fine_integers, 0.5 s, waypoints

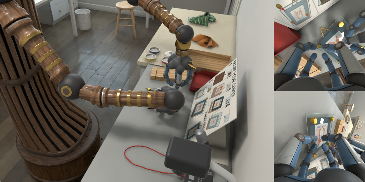R 750 -138 50, -15 73 -67, 59 61 54, 28, tips 0 -23 178, 24 0 179, 0 24 179, -24 0 179. L 801 -17 78, 0 0 -100, 10 -99 0, 32, tips 0 26 179, 25 0 179, 0 -26 179, -26 0 179. Base. Camera 772 -1023 822, -14 76 -63, 98 20 2
74997,-13775,5033,-7228,-24627,-10152,2757,0,-2300,17842,2383,-30,17878,43,2417,17899,-2365,-1,17876,80094,-1686,7820,-31372,-1597,-24,3202,0,2593,17907,2540,-40,17912,19,-2570,17863,-2593,32,17865,0,0,0

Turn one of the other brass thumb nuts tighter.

74800,-13669,4071,-7294,-24550,-10042,3604,0,-3213,18196,2391,-34,17875,45,2403,17897,-4281,-1056,18484,80181,-1710,5585,-30797,6119,12,1934,0,1861,17578,1440,-39,17481,20,-1742,17532,-1666,31,17533,0,3,3
